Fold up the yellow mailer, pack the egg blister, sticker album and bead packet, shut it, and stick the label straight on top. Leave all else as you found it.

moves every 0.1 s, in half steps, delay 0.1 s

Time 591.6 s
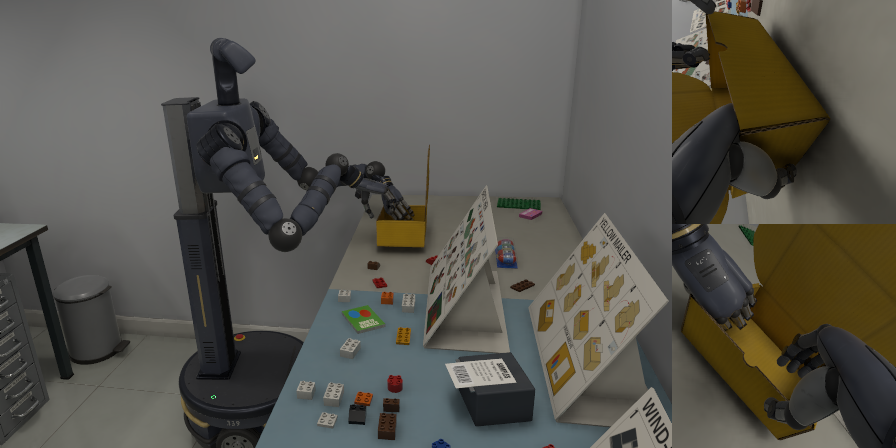C521 R531654671516599499596484524042t515519624i521575625m504575625r487576621l473578609e460644604 L555676705562578492513500599015t512469623i523439624m504438624r487438621l472438609e466652774

R521498499498464504500t500495500i500505500m500505500r500505500l500505500 L498428501496500509500i498497501m500498501r500498501l500496500
R518498498498464504500 L496428500493500523500
R521502499499462506500t500494500i500505500m500505500r500505500l500504500 L497434502492500533500m500498500r500498500l500499500
R522504498497462507500t500496500l500503500 L499440503493498535500r500499500l500499500
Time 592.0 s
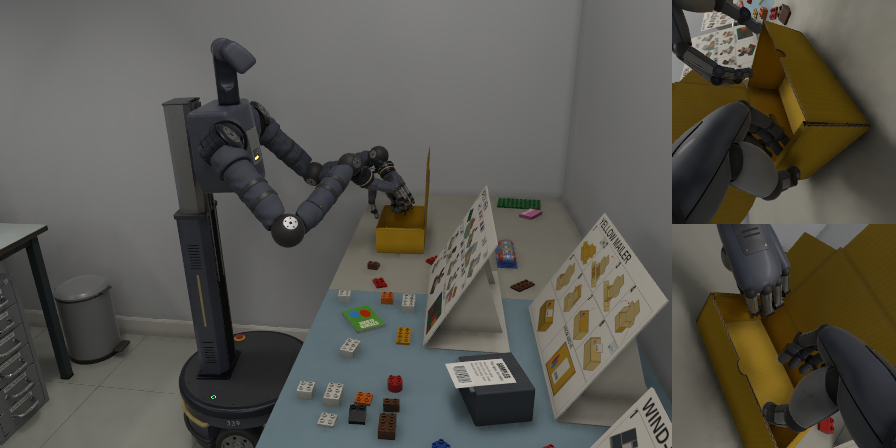C521 R535654671513599501586488549052t515514624i521580625m504580625r487581621l473583609e462639600 L554662705552585489513505599022t515472624i521434626m504436625r487435622l472432609e472648775

R522502498497464507500t500495500i500505500m500505500r500505500l500505500 L499446506492494533500t500502501i500499500m500497500r500498500l500498500
R521500499499464506500t500496500 L500458512494482528500t500502500r500498500
R519500500498464504500t500495500i500505500m500505500r500505500l501502500 L504470518494472520500t500503500i500497500m500497500r500497500l500497500
R519500500498464504500t500496500m500504500r500504500l500501500 L508482521495468515500
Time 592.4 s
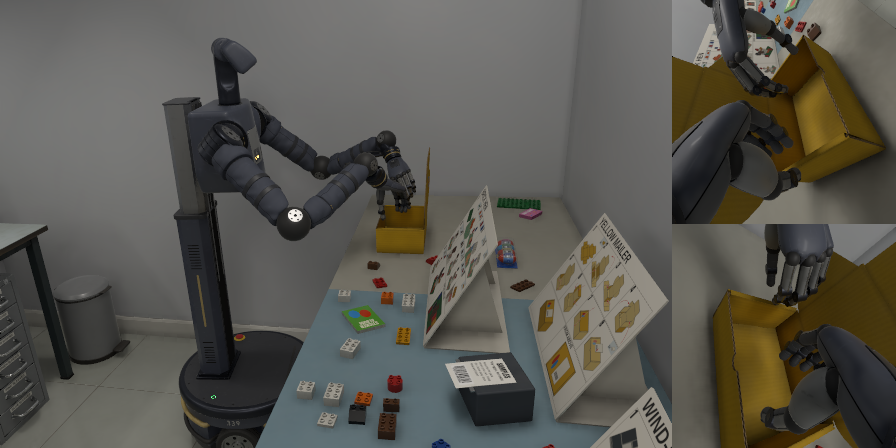C521 R540654671508600502570493571062t515508624i521585625m504585625r487586621l472589609e467633599 L553652707533594488502512599026t515474624i521433626m504433625r487433621l473431609e480641773

R522500501499464506500t500495500i500505500m500505500r500505500l500504499 L509490523496466512500t500503500i500496500m500497500r500496500l500496500
R523500500497464507500t500496500m500504500r500504500l499505498 L509492523496464509500
R522500501496464505500t500495500i500506500m500505500r500505500l500506498 L509492523496464509500t500504500i500496500m500496500r500496500l500496500
R521502499496464505500t500496500m500504500 L509490523496464509500r500498500l500498500
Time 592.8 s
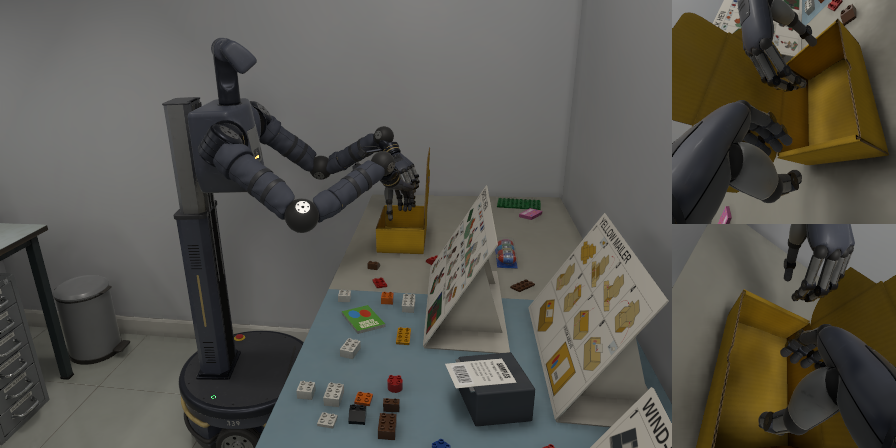C521 R544654671503600501548498587073t515503624i521591625m504591625r487592622l473592608e472629602 L555650712527596493475514596032t515477624i521429626m504430625r487428621l473427609e479641775

R519514500498466504500t500495500i499504500m500504500r500504500l500505498 L509492523496464509500t500504500i500497500m500496500r500497500l500497500e495508496
R516540499499472503500t500497500 L508492521496464509500
R512566500499480503500i500501500 L508492521496466509500t500503500i500497500m500497500r500497500l500497500
R504582500498490501500 L509490523498466508500
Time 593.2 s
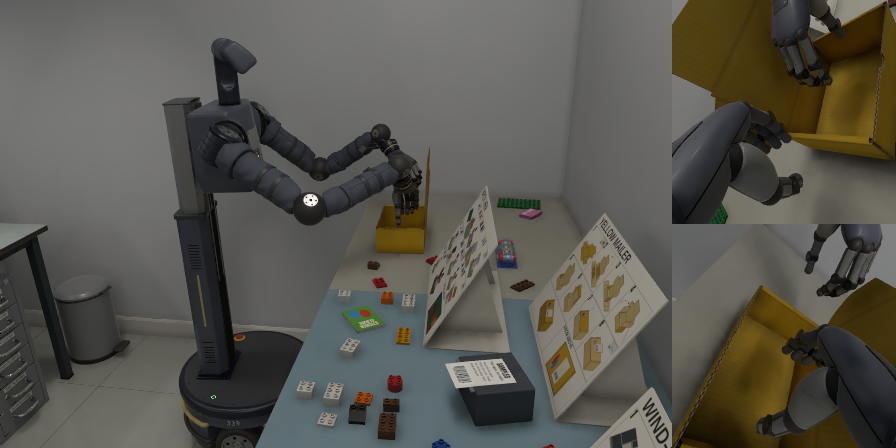C521 R548660671500600500527500596083t515498624i521596625m504595625r487596622l473596606e478626607 L557648717521598496450514585040t514480624i521426626m504425625r487425622l473423609e478643774

R500584500 L509490523499464510500t501504500i500497500m500497500r500497500l500496500
R497576499e488522507 L509490523497464511500
R499562498 L509490523496464509500t500504500i500497500m500497500r500496500l500496500
R500548500 L509490523496464509500l500498500
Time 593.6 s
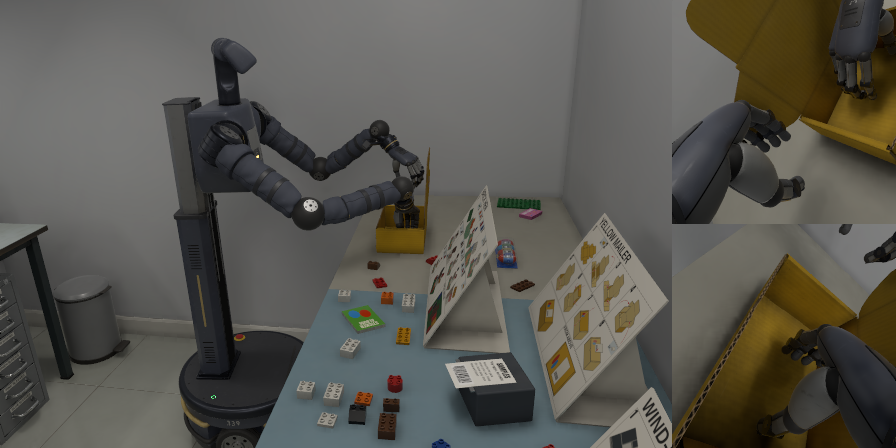C521 R548676671500600499524501597083t515498624i521596625m504595625r487596622l473597606e476631611 L559646722514599499428511569047t515484624i521423626m504422625r487422622l473419609e478642774

R501534502 L509490523496464509500t500503500i500496500m500497500r500496500l500497500
R498532497m499502501 L510492524497466511500
Rm499503501 L515496521497466511500t500503500i500496500m500497500r500497500l500497500
Rt500502500i500501500 L516496518498468508500
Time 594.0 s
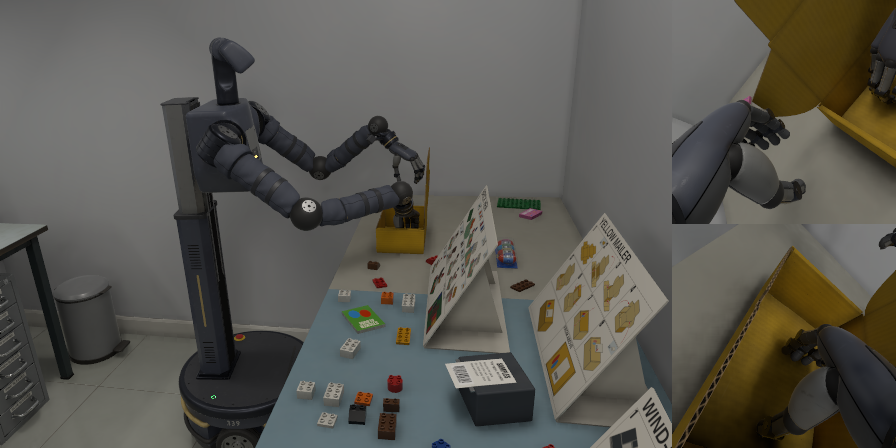C521 R549678671502600501525499597083t515496624i521595625m504594624r487596622l473597606e476632612 L560643727507600499412507547053t515487624i521419626m504419625r487418622l473416609e479641773

Ri500502500m499504502 L512496516498474508500m500498500
Rt500503501m499505502
Rt500503501
Rm499505502
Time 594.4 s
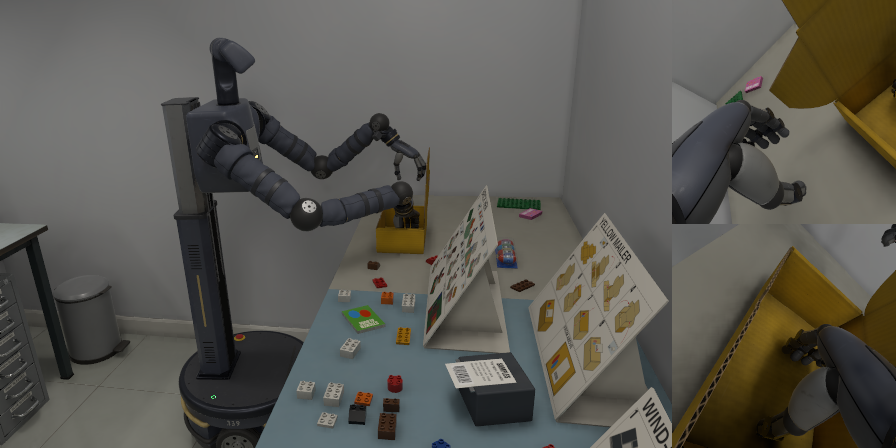C521 R549678671502600501524499597084t515496624i521596625m504594625r487596622l473597606e476632612 L561642730503600498406504533057t515489624i521417626m504417625r487417622l473414609e481640771

Rt500504501m499506502
Ri500499500m499507502
hold
R498534497t500504500 L509504499
Rt500504500m498508501
hold
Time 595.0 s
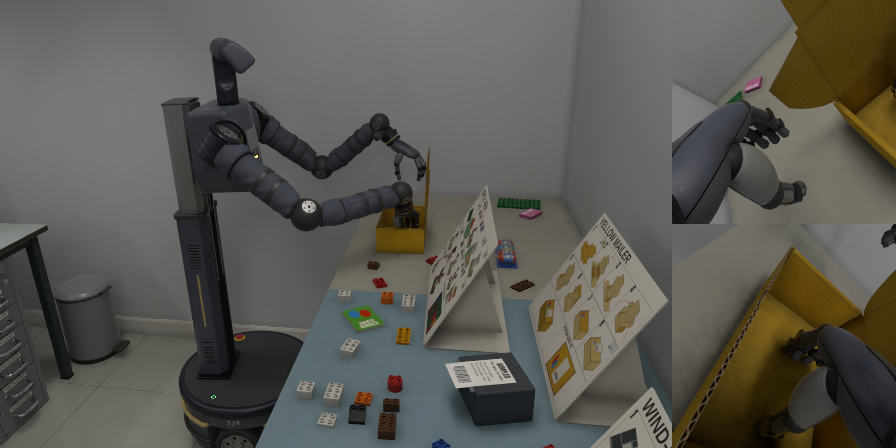C521 R549678671502600501524499597083t515497624i521596625m504594625r487596622l473597606e475632612 L561642730503600499406504534057t515489624i521417626m504417625r487417622l473414609e481640771

Rt500505501 L506506499
Rm498509502
L507506500
L529506501500502500500
Rm498509501 L559510501500504500500
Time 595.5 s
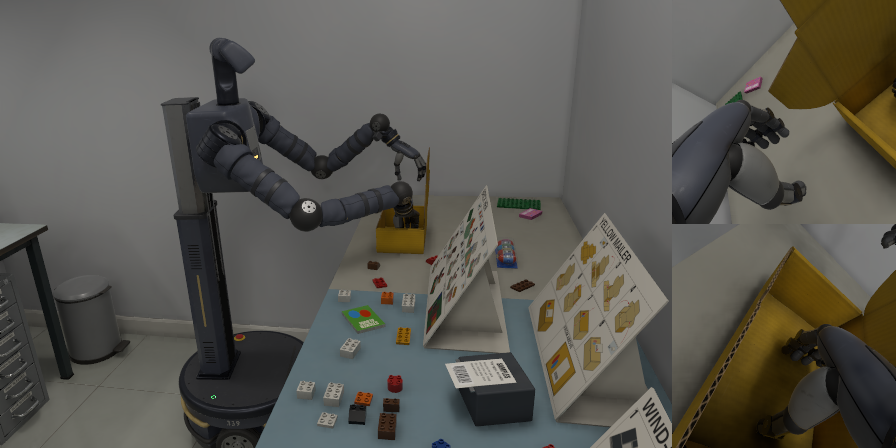C521 R549678671502600501524499597083t515497624i521596625m504595625r487596622l473597606e475632612 L561642730503600499406504534057t515489624i521417626m504417625r487417622l473414609e481640771

Rm498509501 L576516490
Rm498510501 L575520477
L548516461
Rt501505500m498511500 L515510448i500501500e511488484
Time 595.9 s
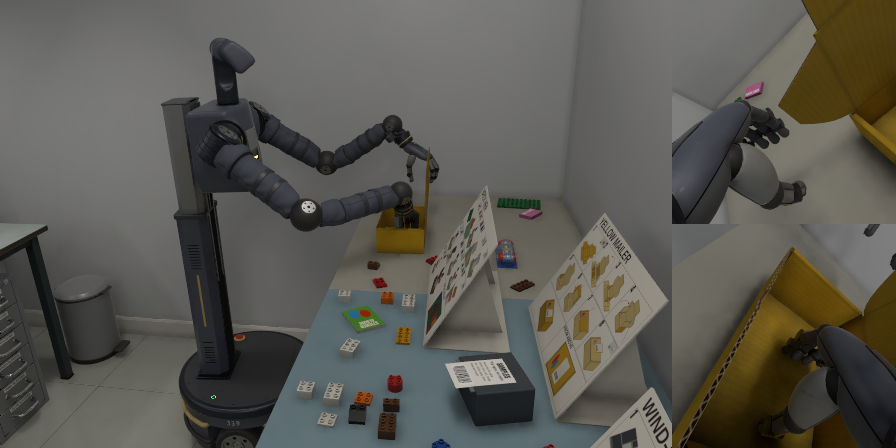C521 R549678671502600501524498597083t515497624i521596625m504595626r487596622l473597606e475632612 L574644727503600499407503535057t515489624i521417626m504417625r487417622l473414609e487634766

L483508457501502497500e494508506
L462508477499502494500t500499500m500501500r500501500l500501500
R500534500 L448512488494504490500
Rt501504501 L444514493493504485500t500498500i500499500m500502500r500502500l500502500
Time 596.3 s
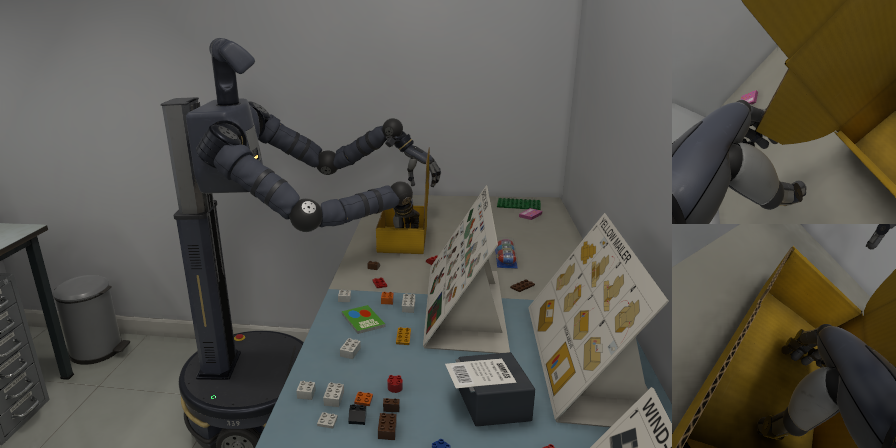C521 R549678671502600501524499597083t515498624i521596625m504596625r487596622l473597606e475632612 L571645719506600498407506536057t515489624i521417626m504417625r487417622l473415609e486636765

L446516484492506484500t500494500i500502500r500505500l500505500
Rm498511501 L452518471492506484500t501487499i500507499m500503499r500505500
L462518458491508482500t502477496i500514498m500505499
Rt500505501 L472518444490510480500t502472493i500516498m500507499
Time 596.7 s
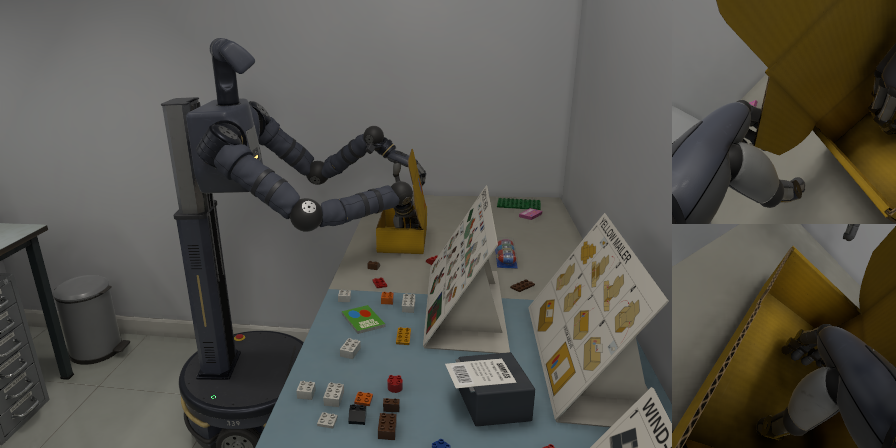C521 R549678671502600501524499597083t515497624i521596625m504596625r487596622l473597606e475632612 L559647716518598492410520538049t515483624i521418626m504419625r487421622l473419609e475647770

L488518439491510477500t499508501i501499501m500501501r500499500
L503518437490510476500t498516503i501495501m500501501r500501500l500501500
Rt500505501 L520518441488510477500i501492501
L532518445489510479500t500506501r500502500l500502500
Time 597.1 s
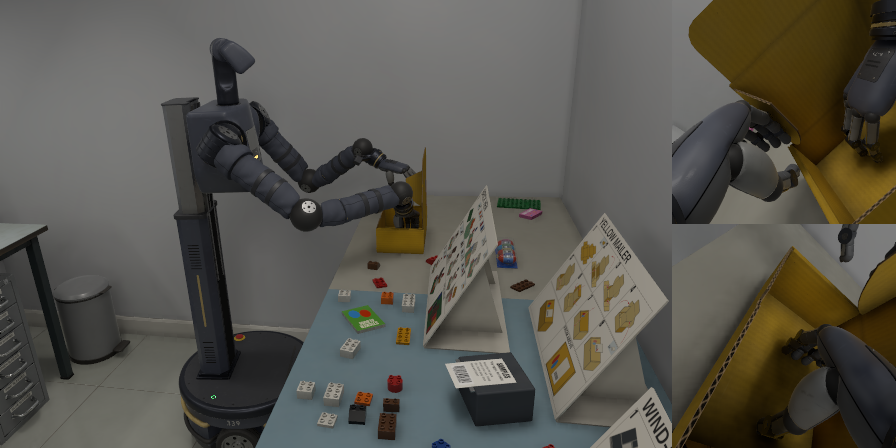C521 R549678671502600501524499597084t515498624i521596625m504597625r487596622l473597606e475632612 L555650704533593483417537542036t515476623i521426625m504423625r487422622l473420609e467653768

Rm499508501 L540516459491510482500m500501500
Rt500505501m499507501 L545514470492508486500i501499501r500501500e512490497
Rm499506501 L543508483495504491500i500502500e522480510
L537506491t500501500i500501500m500496500r500499500l499499500e524480509
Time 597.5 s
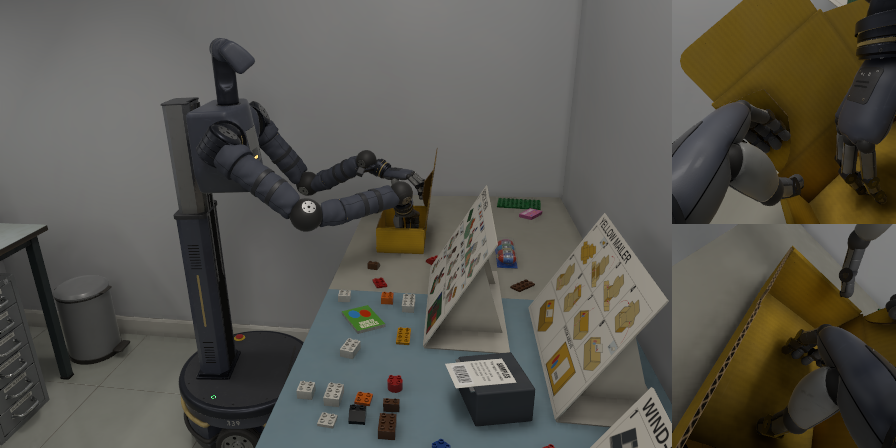C521 R549678671502600501525499597084t515498624i521596625m504599625r487596622l473597606e475632612 L562652694544586474426551544042t515482624i521422626m504427625r487424622l473422609e467654765

Ri500498500m500503500 L505502509503498505500e509492511
Rt500511501i500495501m500498500 L469498526507494515500t500502500i500499500m500493501r500497500l500498500
Rt500518501i500491501m500496500 L443494540509492518500t500502500i500499500m500494501r500497500l500498500
Rt500519501m500495501 L428492543510492520500t500502500i500498500m500494501l500498500
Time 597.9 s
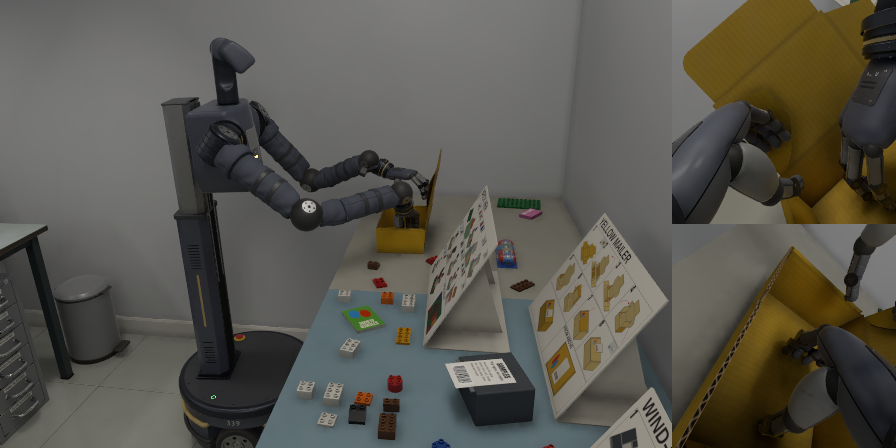C521 R549678671502600500525499597084t515498625i521594626m504599625r487596622l473597606e476632612 L562651695542587476424549543044t515483624i521423626m504424625r487423622l472421609e469652767

Rt500517501i500494501m500496501 L425490539510492520500t500502500l500498500
Rt500514501i500495501 L430492532508494516500i500498500m500500499
Rt500511501i500497501m500497501 L456496520506496510500m500502499
Rt500509500i500498500m500498500 L484502508
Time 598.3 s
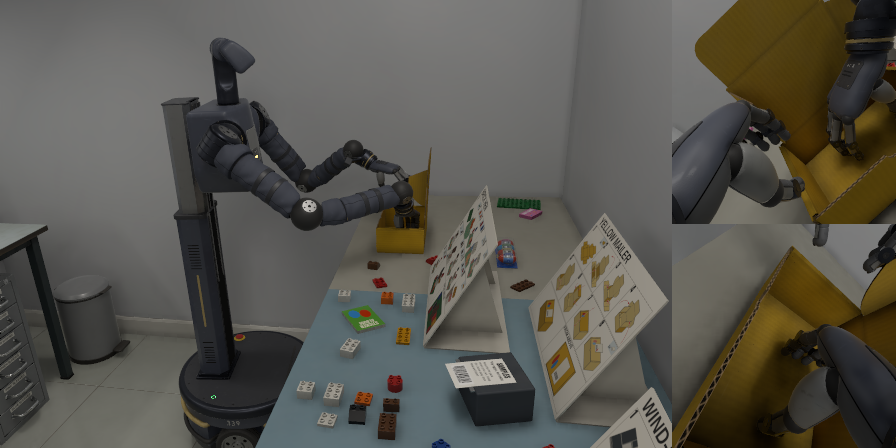C521 R549678671501600500525499597082t515499625i521593626m504598625r487596622l473597606e476632612 L545648704533593483417537542050t515485624i521422626m504419626r487421621l473418609e464654773

Rt500508501 L501504502
hold
Rt500506501i500499500
Rt500505501
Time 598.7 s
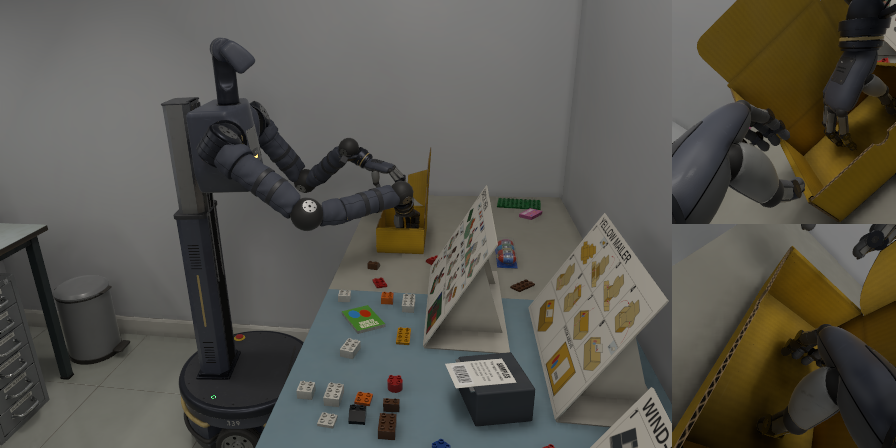C521 R549678671501600500525499597082t515498624i521593626m504598625r487596622l473597606e476632612 L543648705532594485416535542049t515485624i521421626m504420625r487421621l473418609e463654774

Rt500504500i500501500
R497524495t500503500
R497496495t500501500i500503500m500500501r500501500l500501500
R496466493499504503500t500499500m501498501
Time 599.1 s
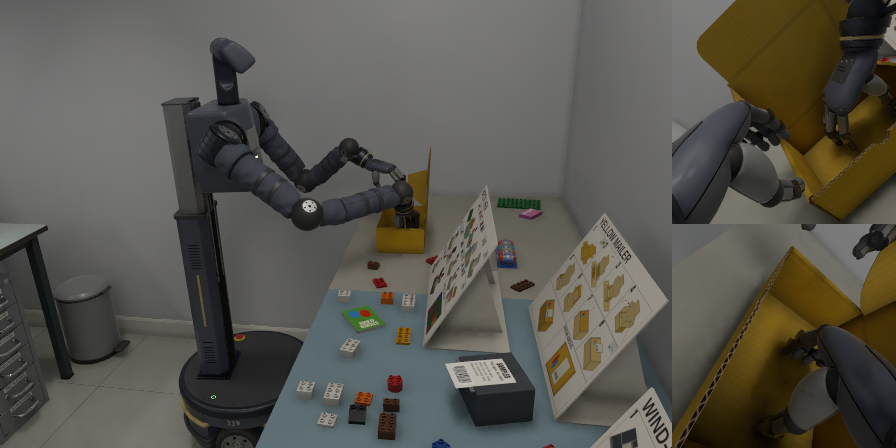C521 R549678671501600500525500597082t515499624i521594625m503599625r487596622l473597606e476632612 L543648705531594485416535542049t515485624i521421626m504420625r487421621l473418609e463654774

R493434488500512500500t500497500i500502500
R487422480500518500500t500501500m501500500r500498500l499499500 L500498496501504502500t500502500i500498500m500499500r500498500l500499500
R484434474500522500500t500511501i500495501m500498500 L502500485504512507500
R488446472500526500500t500505500i500496500m500495500r500495500l499498501 L509504473509520511500t500504500i500497500m500497500r500496500l500497500
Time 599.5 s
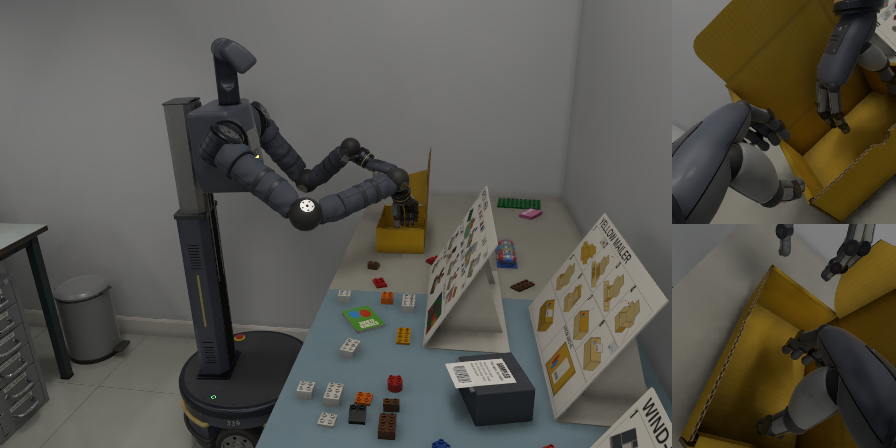C521 R547665668500600500534500594083t515499624i521596626m504597625r487596622l473594607e475630606 L543649704530594485416533544051t515486624i521420626m504420625r487420621l473418609e464654774

R488452470498526501500 L514506465513526513500
R488450470501526502500t500500499i500498499m500495500r500495500l500498501 L513506464514528515500t500504500i500497500m500496500r500496500l500496500
R486452466500528500500i500497500m500496500l500498501 L510504463512530516500l500499500
R484458463502532499500t500507500i500497500m500498500r500496500l500497501 L512504462512530516500t500504500i500496500m500496500r500497500l500497500
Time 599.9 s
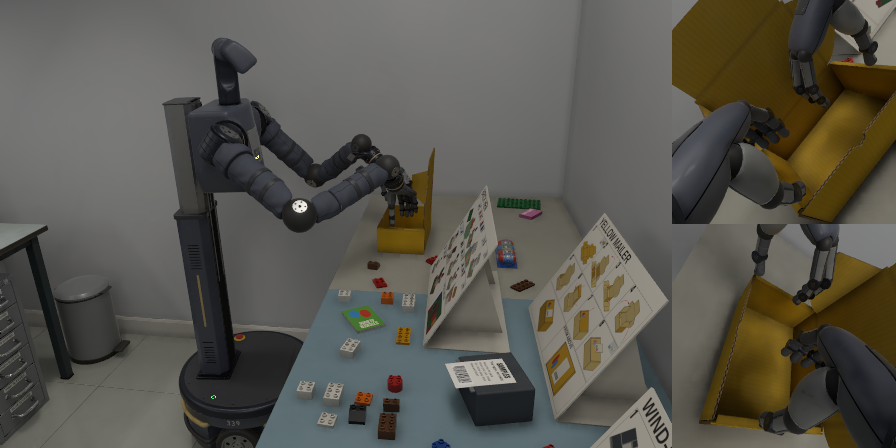C521 R544654661500600500552500585072t515504624i521591625m504591625r487591622l472592608e471627598 L546650697517598490424520562058t515490624i521417626m504416625r487416621l473414609e473648771

R485470457502534496500t500501500i500499500r500499500l500499500 L512504462512530516500l500497500
R488482451504534495500t500508500i500497500m500498500r500498500l500498500e463494455 L513506464513528513500t500504500i500495500m500496500r500496500l500496500
R489490448504534495500t501516499i500491500m500495499r500498500l500499500 L511514465510526513500l500497499e538460479
R492492449503534493500t500501500i500497500m500496500l500499500 L512522469508522509500t500505500i500495500m500495500r500495500l500496499e532462487
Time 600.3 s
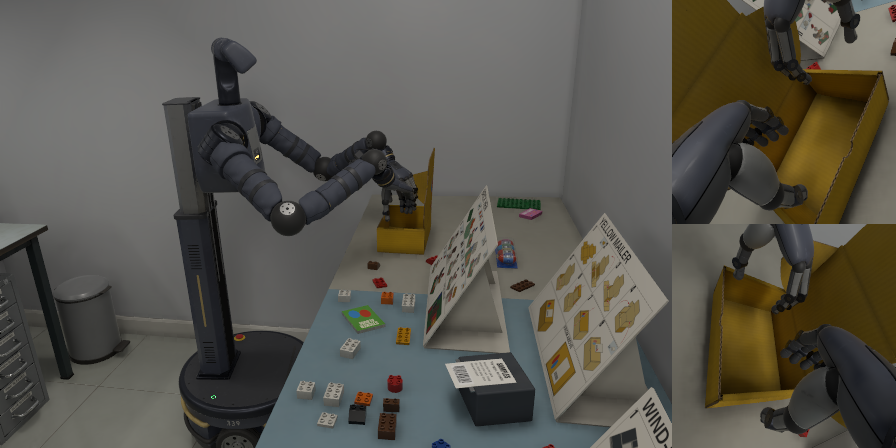C521 R541648652503600502572496570063t515510624i521588625m504589625r487588622l473589609e464626589 L548651689504600497438505578066t514494624i521412626m504412625r487412622l472410609e483640764

R490494450503534493500t500495500i500499500r500498500 L510532478506518506500r500496500e519478488
R490492450505534492500t499492500i500501500m500499500r500498500l500498500 L508542483502514503500t501506500i500495500m500495500r500495500l499494498
R490492450505534492500 L509550488500510500500r500496500l499495498
R490494450503536493500i500499500m500498500r500498500 L507558489500508500500t500504500i500496500m500496500r500496500l500495498
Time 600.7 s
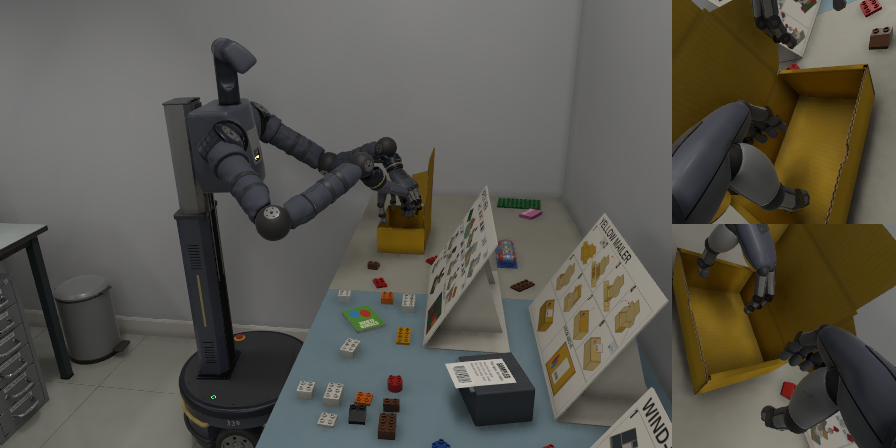C521 R539647641509600503587490549060t515510624i521585626m504585625r487586622l473587609e455626581 L550659684500600500448500586077t515499624i521407626m504407625r487407622l472407608e487635761

R490494450504536495500l500499500 L505570492
R491494451504534495500t500502500m499500500 L504578495499504498500
R490494454503530493500t500501500i500499500m500499500 L502570499499502498500
R491494463501526494500m500499500r500499500 L500558500
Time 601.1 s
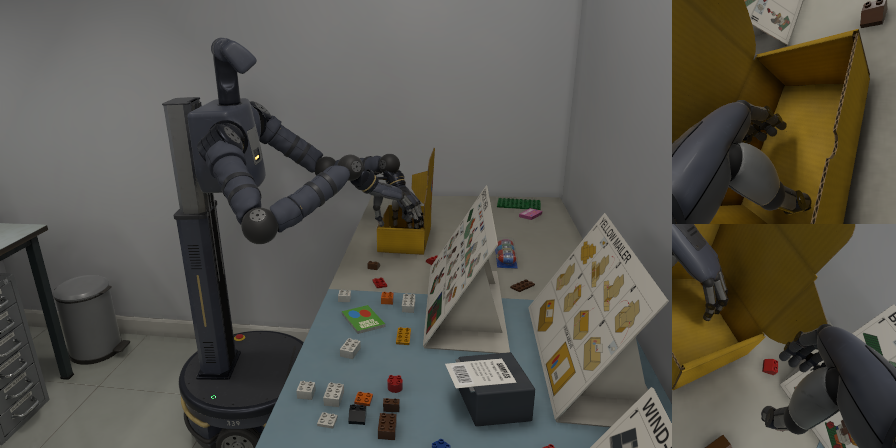C521 R538645630515599503596485524059t515510624i521584626m504584625r487584622l473586609e447625576 L551674683500600500452500588083t515502624i521404626m504404625r487404622l473403606e485638758

R496498479501514497500 L500544500
L498536501
L498536504m500498501
hold
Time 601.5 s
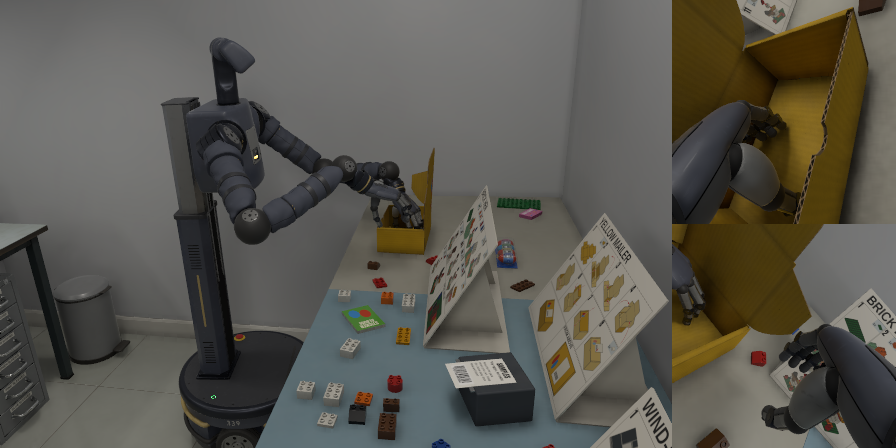C521 R536644626518598503597482516058t515510624i521583626m504583625r487583622l473586609e444625574 L551678682501600500452501587084t514504624i521404626m503406624r487404622l473403606e483640757

R506504501501500502500 Lt501497501
L497536507m501496502
R508500497499504503500 Lt502496501m501495502
R519498493498512508500 Li499499500
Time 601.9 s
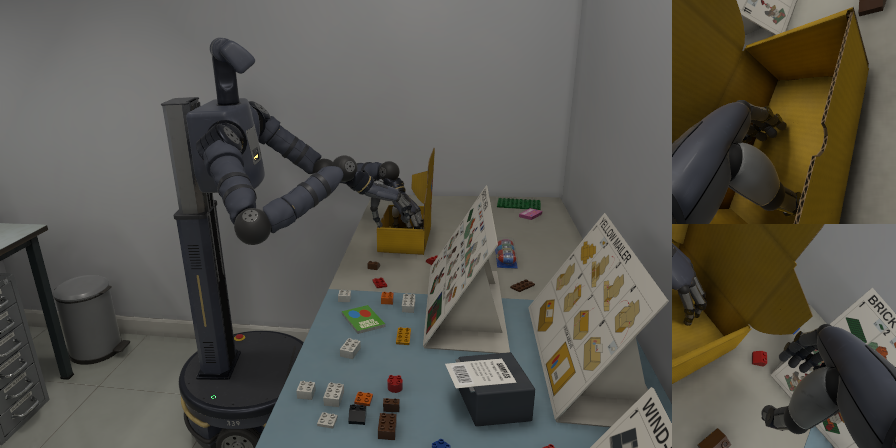C521 R536644626517599503597483515058t515510624i521583626m504583625r487583622l473586609e444625574 L551678682502600500452501587084t514504624i521404626m504407625r487404622l473403606e483640757

R532496487500522514500 Lm501494502
R544494484500528519500 Lt502495501
R555496482499526517500 Lm501493502
R570506485499518510500 Lm501493501
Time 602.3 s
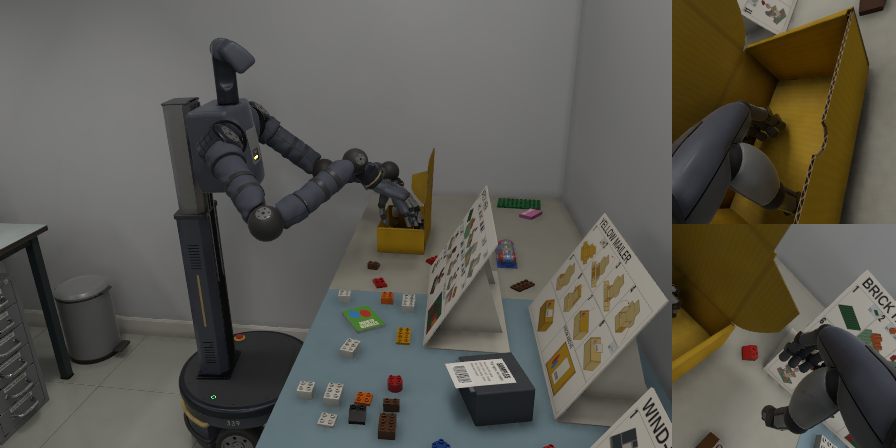C521 R542643623507600500600493499058t515510624i521583626m504583625r487583622l473586609e452625579 L551678682502600499451502587084t515504624i521403626m504406625r487404622l473403606e483640757

R577516495499510506500 Lt502495501m500492501
R562516520 Lt502495501
R536510543l500499500 Lm500492501
R503506547500498496500 Lt502494501m500491501
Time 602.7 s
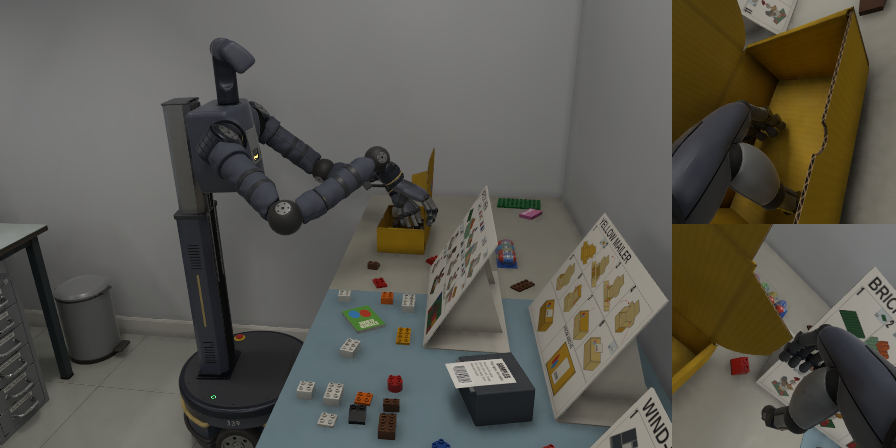C521 R555645625503600500600497492058t515510624i521583626m504583625r487583622l473586609e463625587 L551678682502600499451502587084t515504624i520403626m504406625r487404622l473403606e483640757

R480508543500498493500t500501500i500499500m500499500r500499500 Lm500491501
R460512534500496488500 Lm500491501
R452514532499496484500t500502500r500496500l500496500 Lt502494500m500490501
R457514541500494481500t501509500i500496500m500498500r500495500l500495500
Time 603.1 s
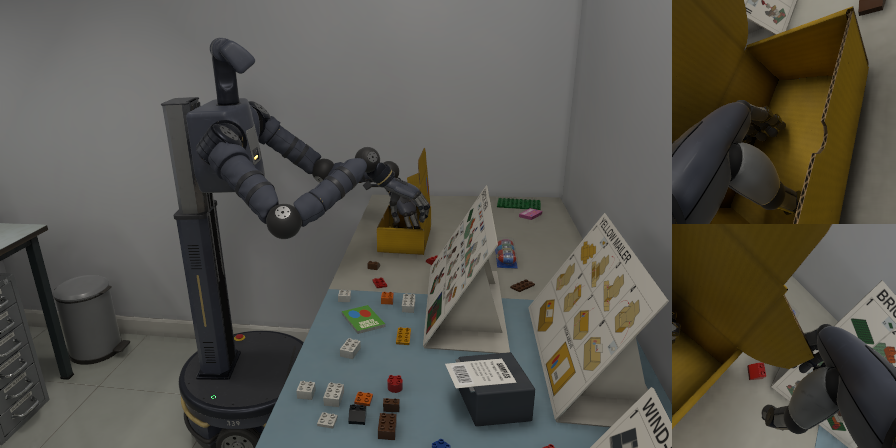C521 R549645634510599499599490494057t515511624i521583626m504582625r487583622l473585609e462628589 L551678682502600499452501587084t515503624i520403626m504406625r487404622l473403606e483640757

R468516551499492479500t501517498i500491499m500496499e471522495
R483518560501492478500t502528494i500484498m500493498e483524506 Lm500490501
R500518564500492477500t499497500i501499500m500499500r500501500l500501500 Lt502493501
R518518564500488477500t499488502i501502501m500500501r500501500l500501500 Lm500489500
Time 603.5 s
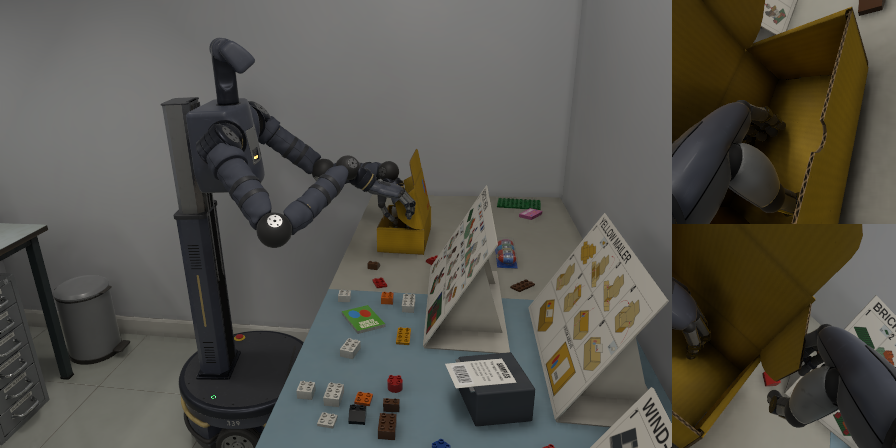C521 R543648644526596500596474498028t516532621i520573624m504577624r487578622l473580609e455633587 L551678682502600499452502588084t515503624i520403626m504405625r487404622l473403606e483641757

R533518557500488474500t499485503i501504501m500500501r500499500l500499500
R546520547500488474500i502500500r500498500
R552518534500490474500t500500501i501500500m500501500r500497500l500497500 Lt502493502
R557516519501492478500t500508499i500497500m500499500
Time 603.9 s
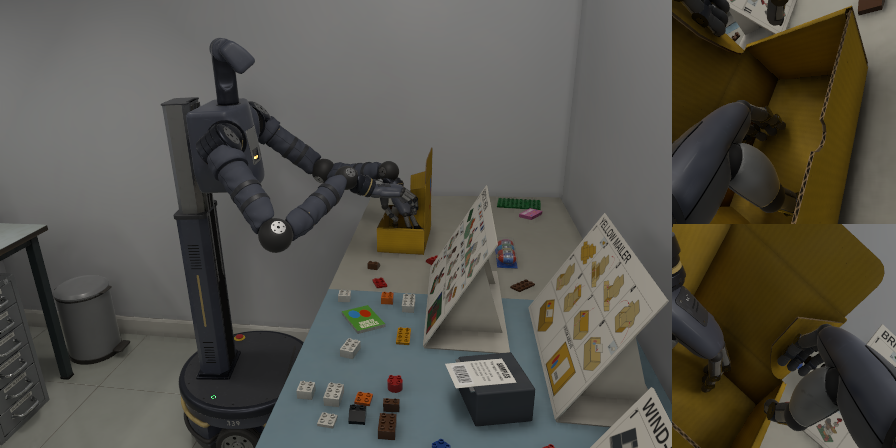C521 R549650656544590503589456506044t515517624i521576625m504577625r487577622l473580609e455640593 L551678683502600500452501587084t515502624i520403626m504403625r487404622l473403606e483640757

R554512507502494485500t501516497i499492499m500497499 Lm499491501
R546508498t500499500i500499500m500499501
R526506493500500500500t500493501i500503500m500502501r500501500l500501500 Lt501494501m500497501
R488500491499502510500m500504502 Lt501488501i500504500m500503500
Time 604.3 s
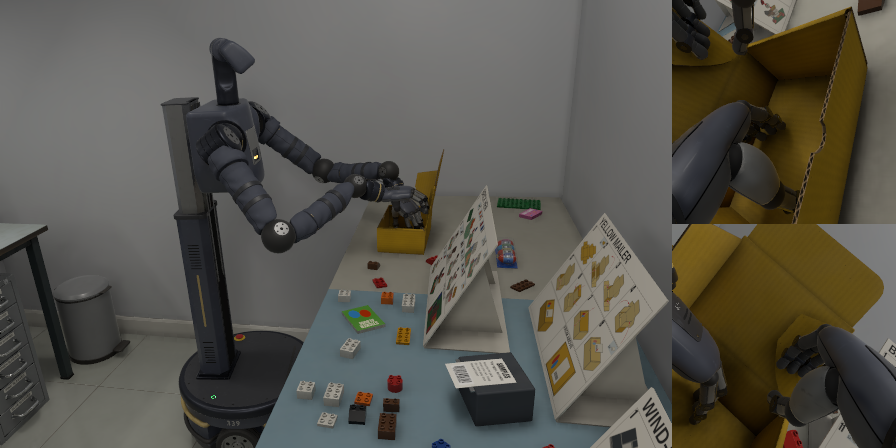C521 R558651657553585505585447508033t515525623i521572625m504573625r487576622l473578609e456642597 L551678682502600500452501588085t514502625i520403626m504401625r487404622l473403606e483640757

R450496488498506520500t500494500i500504500m500507501r500503500l500503500e492486476 Lt501479501i500509501m500507500
R424494491498508523500r500502500e486488473 Lt501473500i500512501m500509500
R415492496499508522500t500497500i500503500m500506500r500502500l500502500e485494479 Lt501475501i500510501m500508501
R418492501498506520500m500501499e486498485 Lt501479501i500507501m500506501
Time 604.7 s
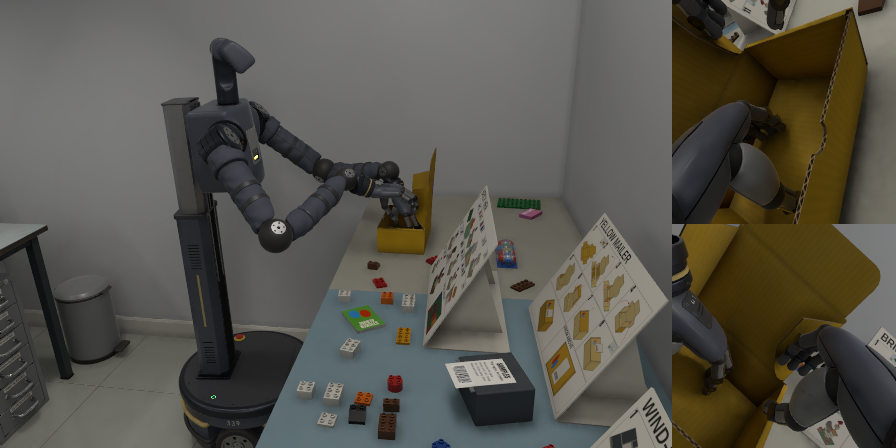C521 R546650656542591502590458505047t515516624i521577625m504579626r487578622l473581609e455640594 L551678682501600500452501588081t514502625i520406626m504405625r487404622l473403606e484640757

R436492502499506517500r500501500e492498491 Lt502486501i501505501m500503501
R465498500m500498500 Lt502491500i501502500m500501500
Lt501494501i501500500
Lt501496501m500499501
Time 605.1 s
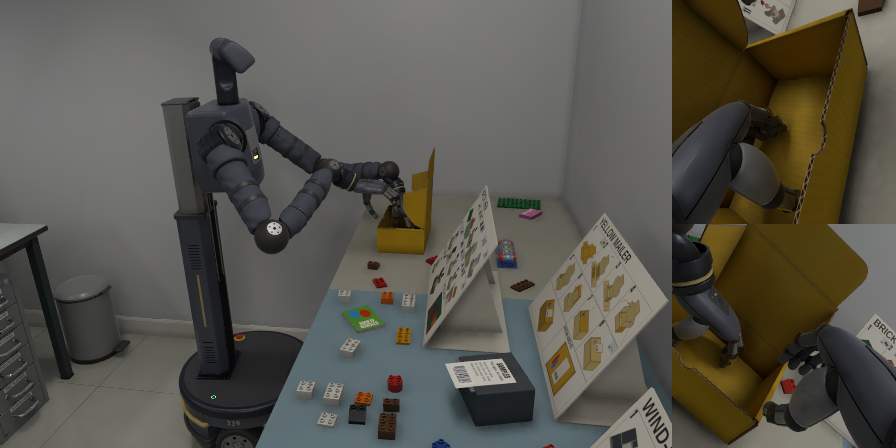C521 R533648656535594501594465502050t515515624i521579625m504579625r487579622l473581609e453640591 L551678682501600500452501588078t514500624i520408626m504406625r487404622l473403606e484640757

Lt501497501i500499500m500499501
Lt501498501i501498500
Lt501498500m500498500
R507506500 Lt501499500i501497499
R509506499
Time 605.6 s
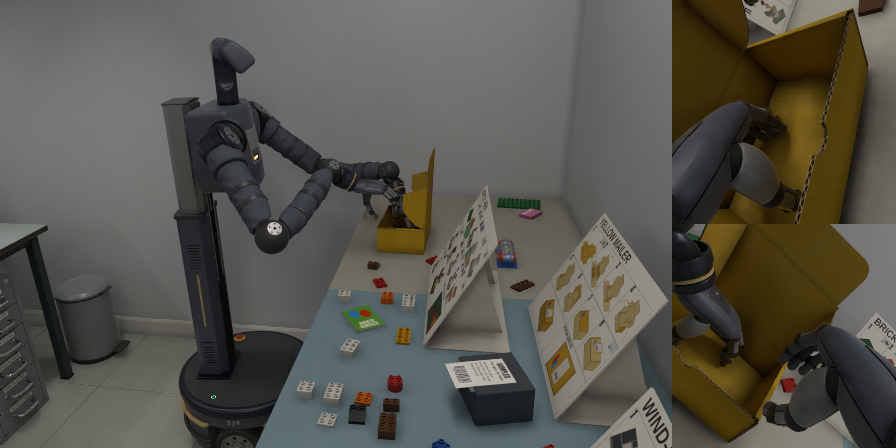C521 R533648656534594501594466502049t515515624i521579625m504579626r487579622l473581609e453640591 L551678682501600500452501588078t514501625i521408626m504407625r487404622l473403606e484640757

R509506499
Lt501499500i500498500m500497501
hold
hold
R485516488500500512500t500503500i500499500m500499500r500498500l500498500
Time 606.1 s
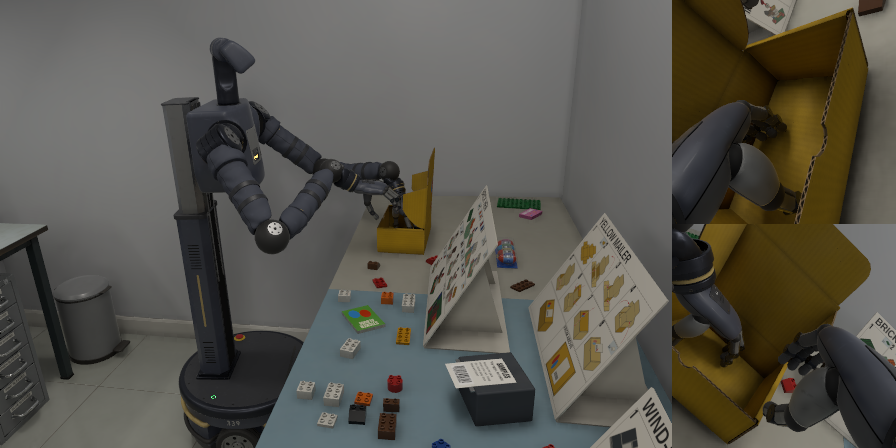C521 R534648656534594501594466502049t515515624i521579625m504579626r487579622l473581609e453640592 L551678682501600500452501588080t514502624i521407625m504407625r487404622l473403606e484640757

R467530478500502519500t501513498i500494499m500496499r500496500l500497500
R465536477500504519500t500504500i500498500m500498500 Lt501499501
R472536482501502516500t501518497i500490499m500494499r500498500
R488534489499502510500t499496501i500500501m500499500
